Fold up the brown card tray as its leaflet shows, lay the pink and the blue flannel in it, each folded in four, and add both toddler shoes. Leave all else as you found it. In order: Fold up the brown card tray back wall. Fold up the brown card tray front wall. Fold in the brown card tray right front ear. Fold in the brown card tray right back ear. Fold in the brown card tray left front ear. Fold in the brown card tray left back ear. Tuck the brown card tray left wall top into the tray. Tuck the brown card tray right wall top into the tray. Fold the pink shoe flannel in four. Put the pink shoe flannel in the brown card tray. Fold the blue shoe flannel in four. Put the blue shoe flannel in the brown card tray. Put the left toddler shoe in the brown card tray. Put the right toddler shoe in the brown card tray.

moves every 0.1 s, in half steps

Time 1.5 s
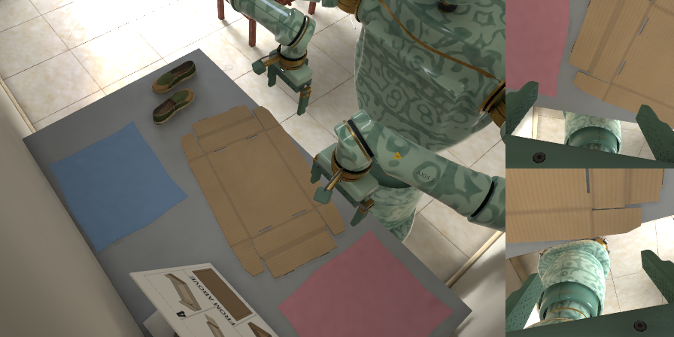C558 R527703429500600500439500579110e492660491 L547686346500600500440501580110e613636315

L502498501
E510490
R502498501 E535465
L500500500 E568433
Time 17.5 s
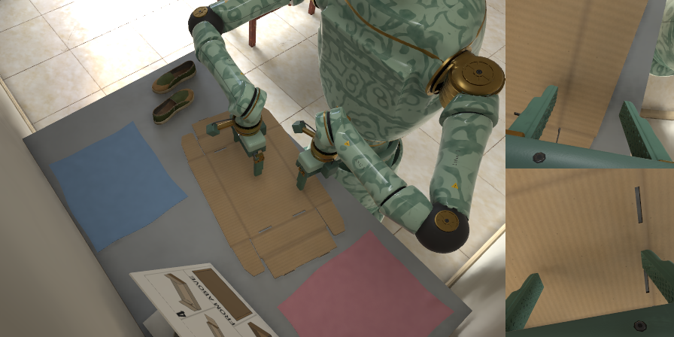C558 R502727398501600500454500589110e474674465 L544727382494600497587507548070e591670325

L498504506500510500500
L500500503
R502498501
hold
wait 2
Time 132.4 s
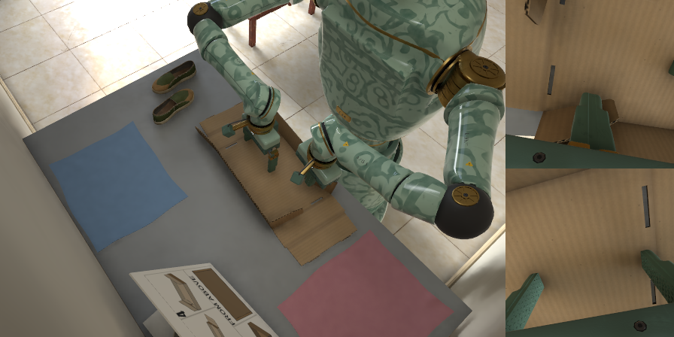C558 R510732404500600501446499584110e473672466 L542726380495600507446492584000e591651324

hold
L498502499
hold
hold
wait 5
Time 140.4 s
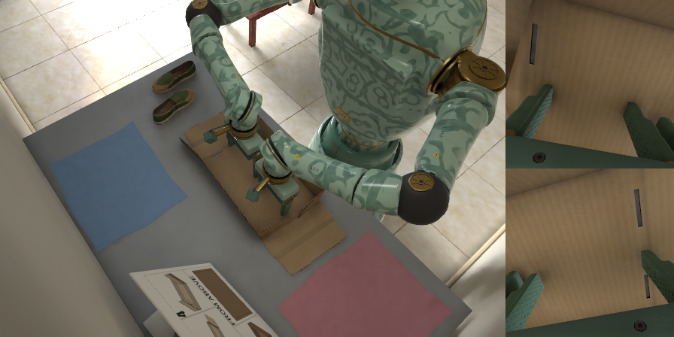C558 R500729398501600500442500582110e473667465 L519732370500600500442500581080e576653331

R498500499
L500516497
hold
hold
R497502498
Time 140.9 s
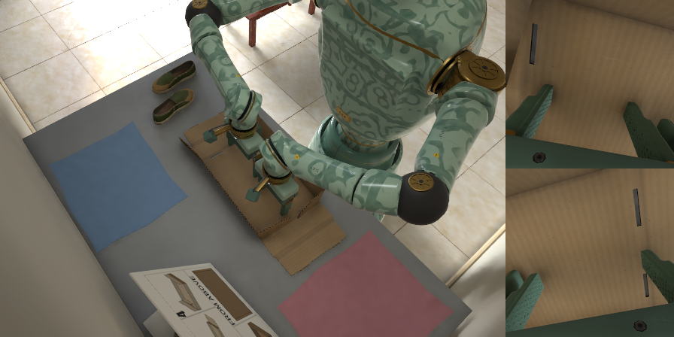C558 R500728398501600500443500582110e473667464 L519732370500600500442500581080e576653331

R495504496
hold
hold
hold
R490490500500500500460
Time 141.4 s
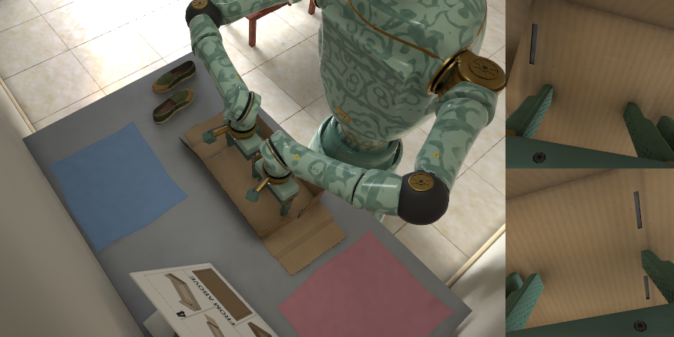C558 R499729397501600500443500582110e473667464 L519732370500600500442500581080e576653331

R479476501500500500460
R466460502500500500460
R458452503499500502460
R452448503499500502460
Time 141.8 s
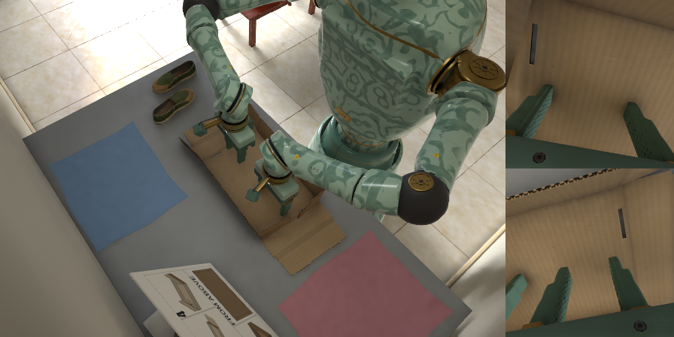C558 R493721398500600500442500582030e471662467 L519732370500600500442500581080e576653331

R448454505500500500470
R441472505
R431492505
R425500506
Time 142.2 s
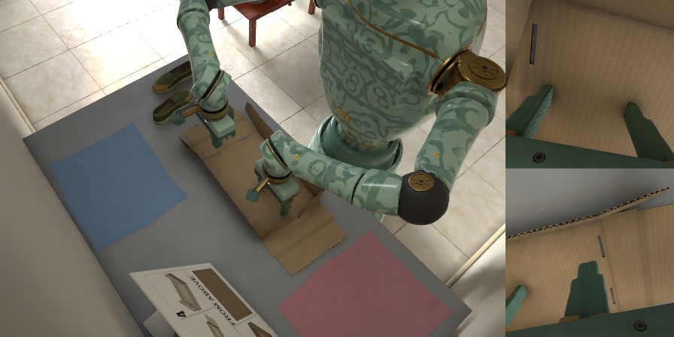C558 R480715399500600500442500582000e470657471 L519732370500600500442500581080e576653331

R428500505
R428500505
R430502509
R431510518e496508515
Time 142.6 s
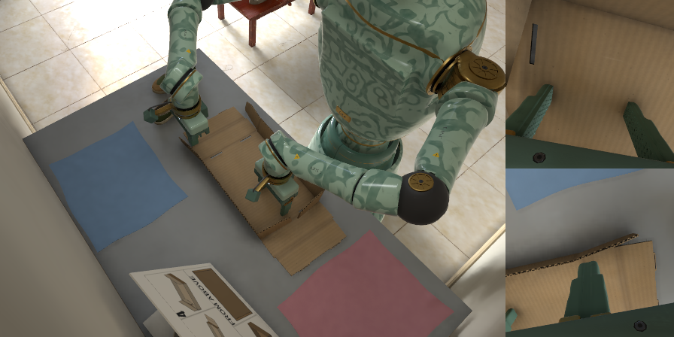C558 R465715401500600500442500582000e469655473 L519732370500600500442500581080e576653331

R437520523
R458540518
R482556507
R494556501
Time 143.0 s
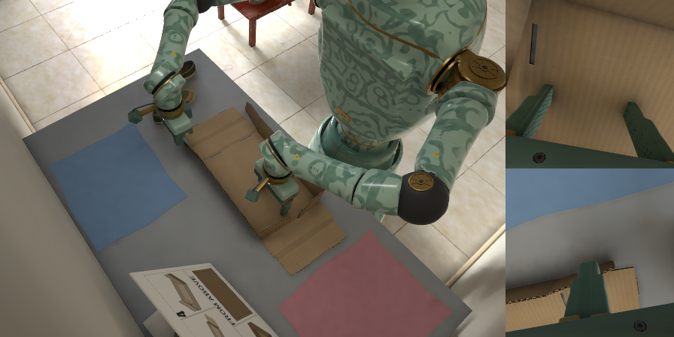C558 R456722405500600500442500582000e468660475 L519732370500600500442500581080e576653331

R498542499
R500522500
R501508498
hold
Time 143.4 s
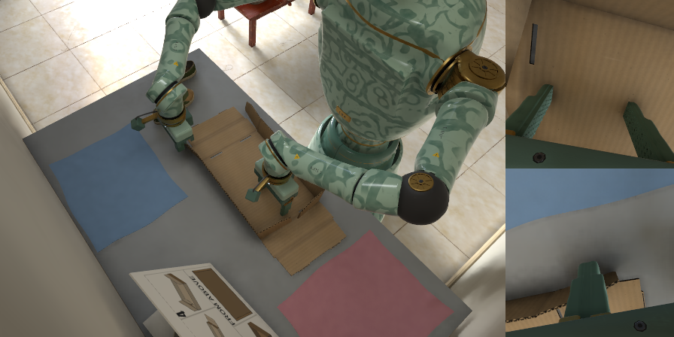C558 R456728405500600500442500582000e469663475 L519732370500600500442500581080e576653331

hold
R506502512
R515504524498500499500
R521504526
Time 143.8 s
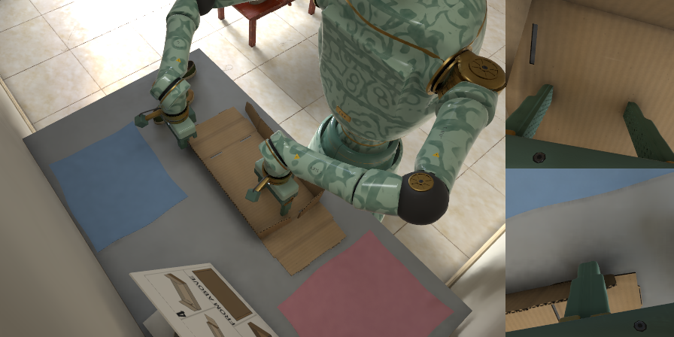C558 R458728408500600499442501582000e468663478 L519732370500600500442500581080e576653331

R525502524498500499500
R527500521
R528500519
R529500515500500497500
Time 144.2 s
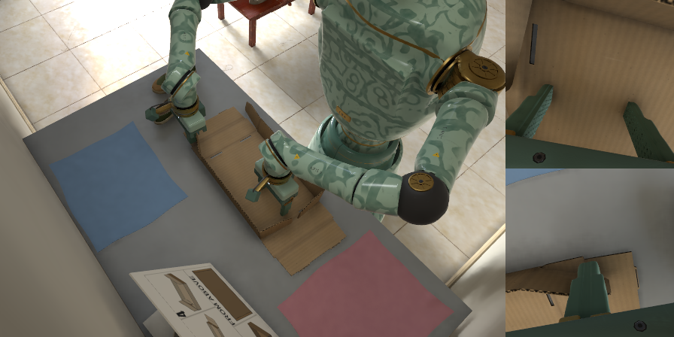C558 R464728412500600498442502582000e467663484 L519732370500600500442500581080e576653331

R531500512
R534498506
R533498503498500499500
R531498499
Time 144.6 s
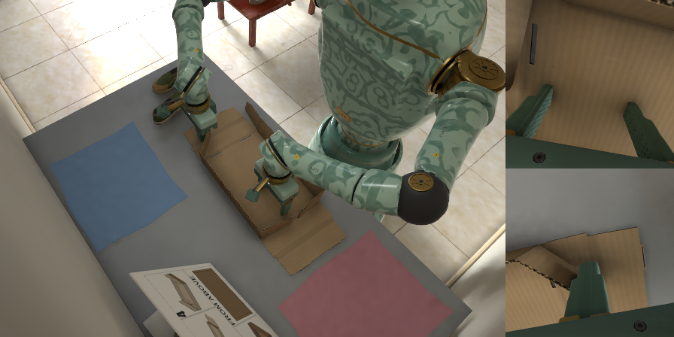C558 R472727414501600497443503582000e467664487 L519732370500600500442500581080e576653331

R531498496
R531498489500500497500
R531498486
R528498484498500499500
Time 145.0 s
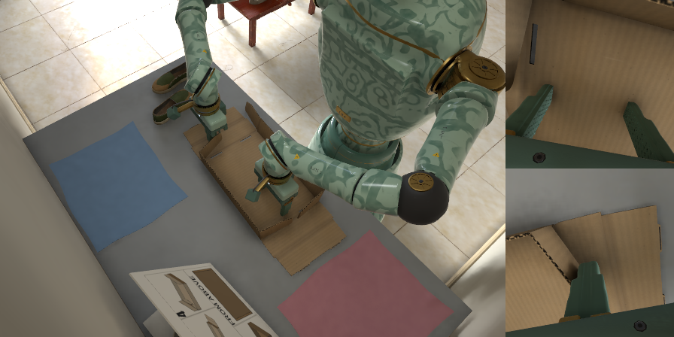C558 R478727411502600497443504582000e467664485 L519732370500600500442500581080e576653331

R527498481e504512485
R524500478498498499500
R521500476500500497500
R519500472497500498500
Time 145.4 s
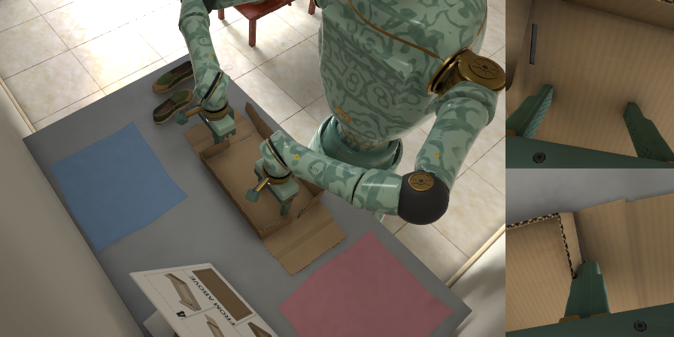C558 R483726407503600495443506582000e468666481 L519732370500600500442500581080e576653331

R516500472
R513500470
R509500469498500499500
R506500466
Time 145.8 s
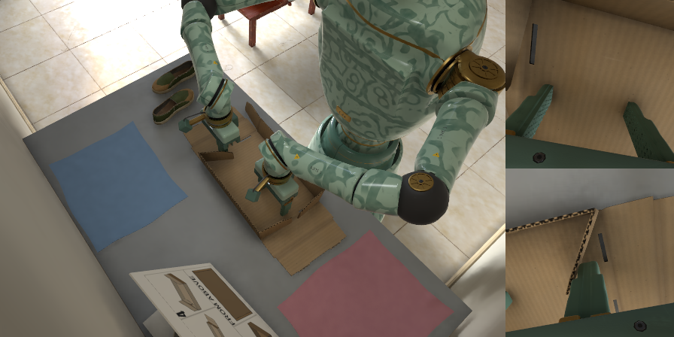C558 R486726401504600494442507581000e469666475 L519732370500600500442500581080e576653331

R503500467498500499500
R500500467498500499500
R496500469
R496500479498500499500
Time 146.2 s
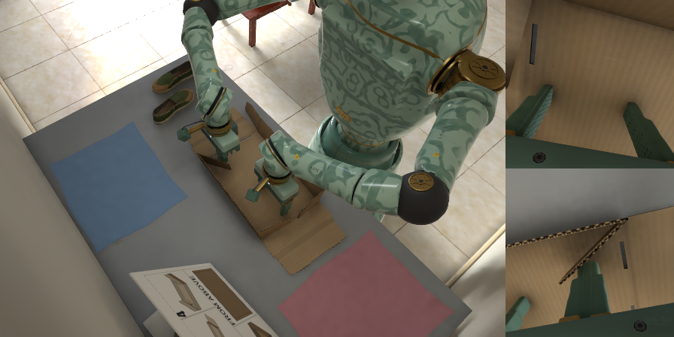C558 R486726394504600493443508581000e471666469 L519732370500600500442500581080e576653331

hold
hold
hold
hold
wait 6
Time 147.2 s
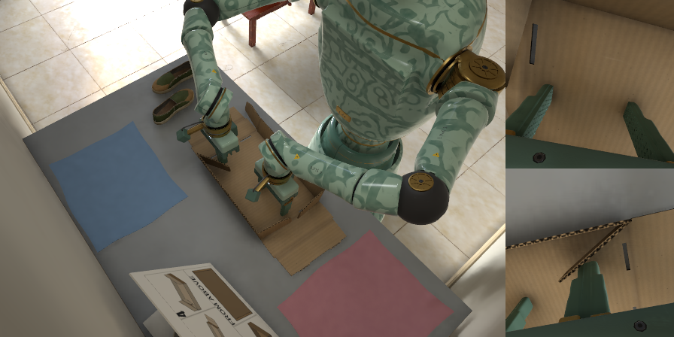C558 R486726394505600493443509581000e471666469 L519732370500600500442500581080e576653331

R508502509
R517500521
R530498533502500501500
R540494540506500502500
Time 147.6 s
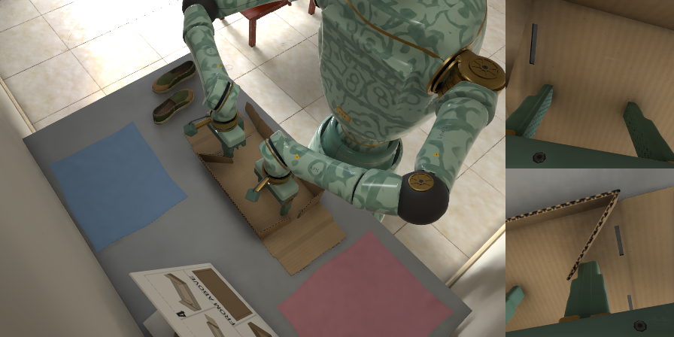C558 R491726399504600493443508581000e470667472 L519732370500600500442500581080e576653331

R544490541511500506500
R543484543512500507500
R536478545509500505500
R526470548e492488524
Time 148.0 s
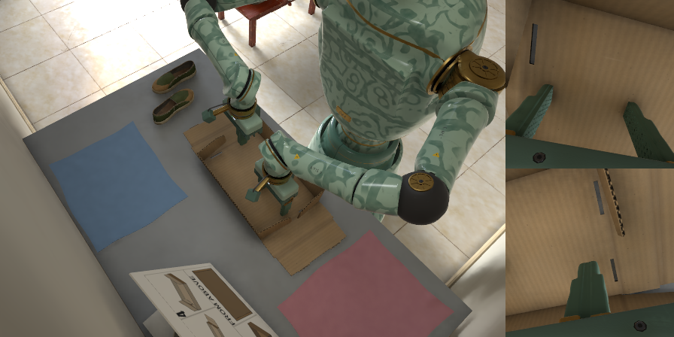C558 R499722408500600499442500582000e469663474 L519732370500600500442500581080e576653331

R521468551
R520468553
R518474552
R519482555503500500500
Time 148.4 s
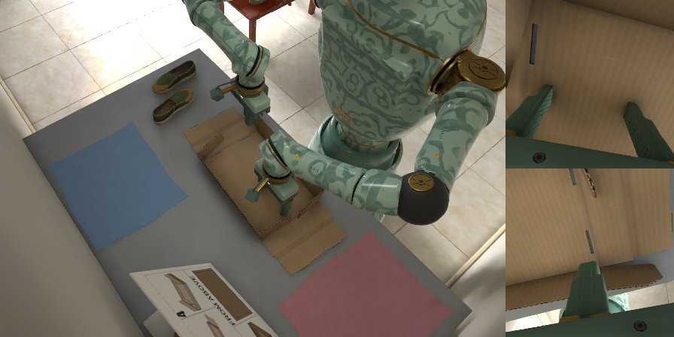C558 R503715420500600499443501582000e467660482 L519732370500600500442500581080e576653331

R518492559
R515496562
R514500564
R514502561
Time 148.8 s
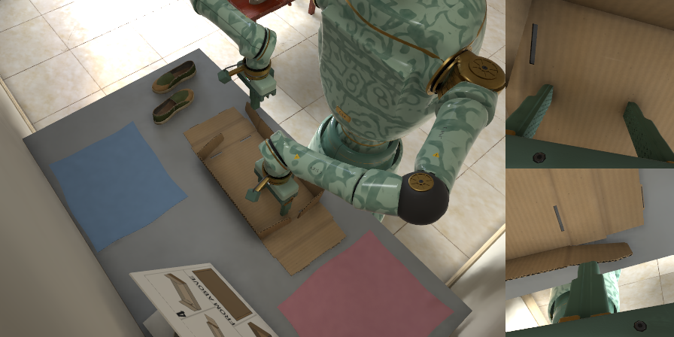C558 R507715433500600500443500582000e466660492 L519732370500600500442500581080e576654331

R513512555
R509526550
R504544528
R501556508
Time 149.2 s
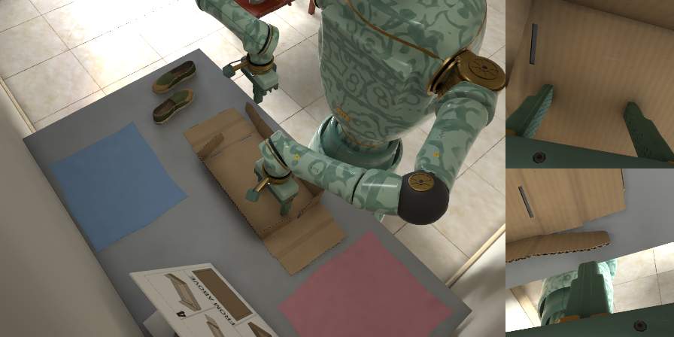C558 R509721442500600500443500582000e467662500 L519732370500600500442500581080e576654331

R498550499
R498536499
R498520499499500502500
hold
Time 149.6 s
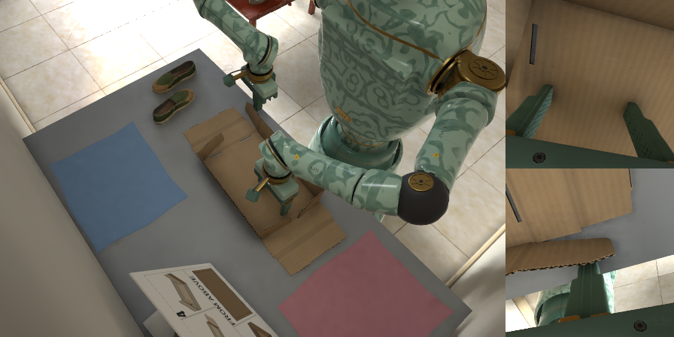C558 R509728442500600500442500582000e467667500 L519732370500600500442500581080e576653331

hold
hold
hold
R484502495
R469502491
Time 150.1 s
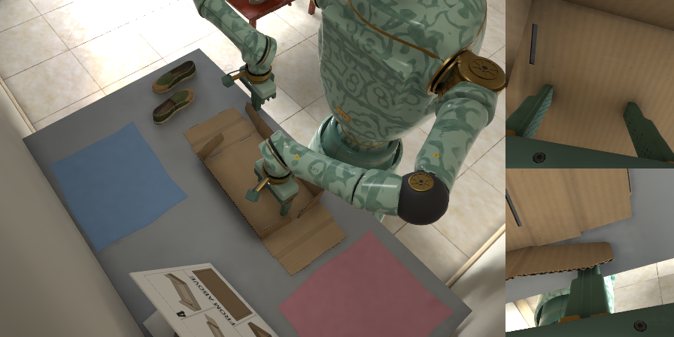C558 R507728441500600500442500582000e467667501 L519732370500600500442500581080e576653331

R464502488498500499500
R467500484
R469500481498500499500e502504504
R469500478498500499500
